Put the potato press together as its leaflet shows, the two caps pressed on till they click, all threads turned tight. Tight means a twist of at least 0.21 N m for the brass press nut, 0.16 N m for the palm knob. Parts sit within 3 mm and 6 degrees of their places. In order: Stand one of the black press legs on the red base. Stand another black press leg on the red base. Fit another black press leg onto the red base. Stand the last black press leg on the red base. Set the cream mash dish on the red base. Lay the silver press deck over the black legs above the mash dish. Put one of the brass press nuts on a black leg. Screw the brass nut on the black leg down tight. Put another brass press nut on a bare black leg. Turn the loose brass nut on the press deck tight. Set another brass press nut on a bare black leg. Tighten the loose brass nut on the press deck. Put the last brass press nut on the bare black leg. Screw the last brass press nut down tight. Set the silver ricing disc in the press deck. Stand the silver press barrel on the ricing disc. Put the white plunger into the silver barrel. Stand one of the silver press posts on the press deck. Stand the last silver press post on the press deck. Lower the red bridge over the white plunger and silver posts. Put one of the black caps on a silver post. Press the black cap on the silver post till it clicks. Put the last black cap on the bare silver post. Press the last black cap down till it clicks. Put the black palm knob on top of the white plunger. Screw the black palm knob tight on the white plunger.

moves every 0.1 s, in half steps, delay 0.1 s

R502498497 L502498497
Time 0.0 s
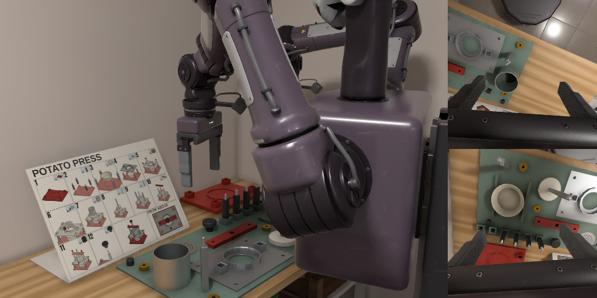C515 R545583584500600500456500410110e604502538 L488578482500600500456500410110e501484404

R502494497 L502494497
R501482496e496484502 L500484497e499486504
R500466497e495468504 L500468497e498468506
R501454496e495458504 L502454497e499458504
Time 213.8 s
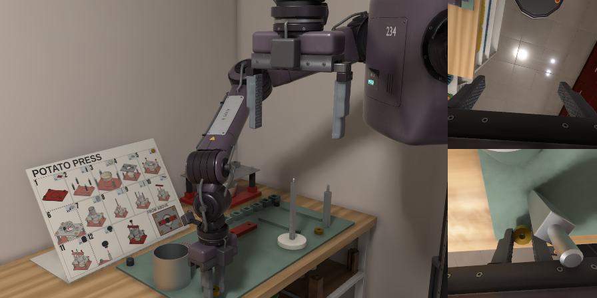C515 R493641483500600500565500576025e516532541 L523536405500600500584500445110e589463369

R513414519500476500500e487440532
R521414535500472500500
R532420555501470498500
R536442576501470498500
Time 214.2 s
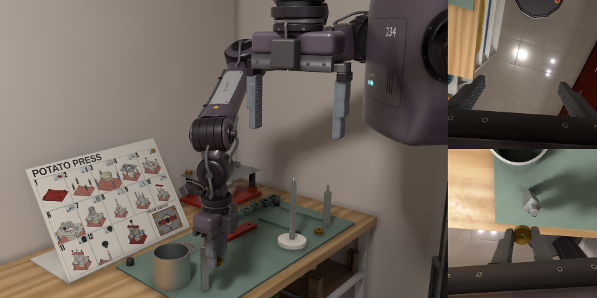C515 R498623490500600500548500588025e515519553 L523536405500600500584500445110e589463369

R539466590500470500500
R536484600500470500500
R531494604500470500500
R524500604501468498500e542480585
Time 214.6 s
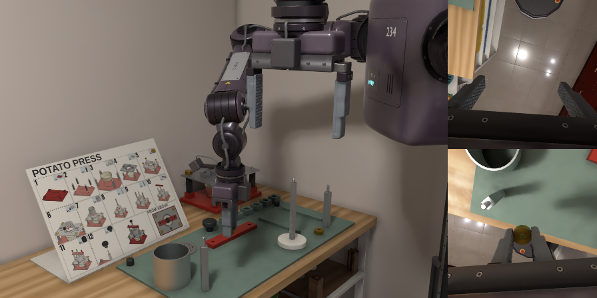C515 R504618508499600500529500596025e522513573 L524536406500600500584500445110e589463369

R520500606501468498500e548480577
R515500605500470500500e555480574
R510500606500470500500e562490575
R507500606500470500500e573504570
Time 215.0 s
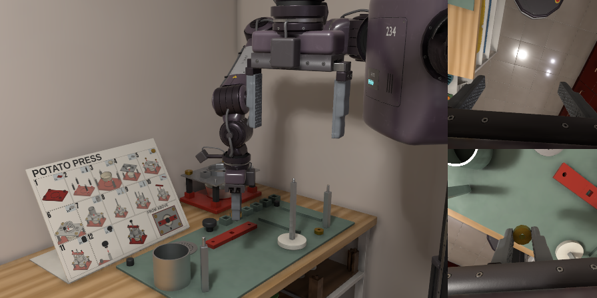C515 R508619531500600500506500600025e534509591 L523536406500600500584500445110e589462369

R504500607500470500500e572506564
R501500607500470500500e572508554 Le495500504
R497498606500468500500e572508544
R495498605500468500500
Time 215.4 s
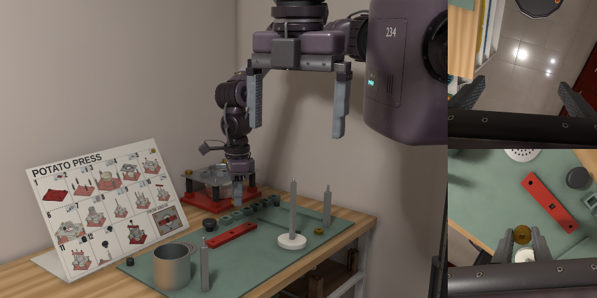C515 R508619557500600499480501598025e551511604 L524536406500600500584500445110e589463369

R492498603502470501500
R488498602502470501500
R485498603500468500500
R482498603500468500500
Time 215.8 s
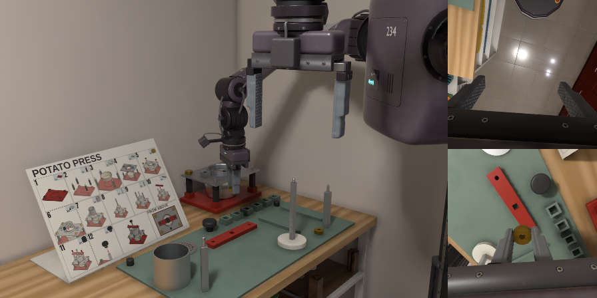C515 R505619580500600499458501591025e562511609 L524536406500600500584500445110e589463369

R481498602502468501500
R478500602502470501500
R477500600502470501500
R477498590502472501500
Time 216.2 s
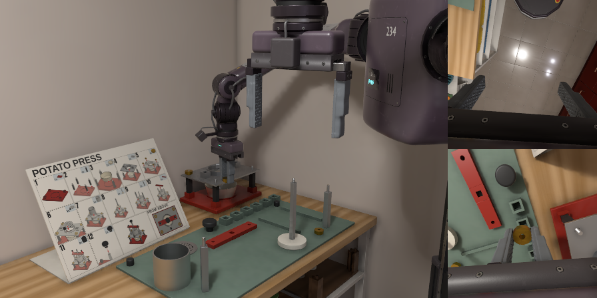C515 R500619600500600499441501581025e563512609 L523536406500600500584500445110e589463369

R478496578502476501500
R482496559500480500500
R488496541500486500500
R496498519
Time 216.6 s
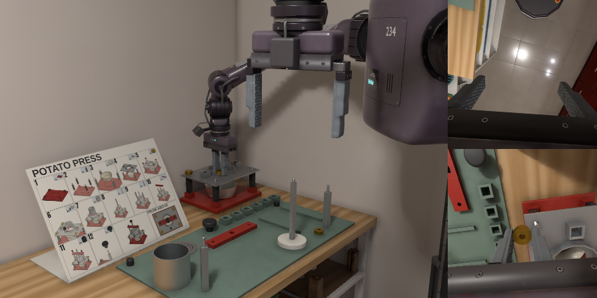C515 R496619616500600499428501569025e559512608 L523536406500600500584500445110e589463369

R502498504502498501500
hold
hold
hold
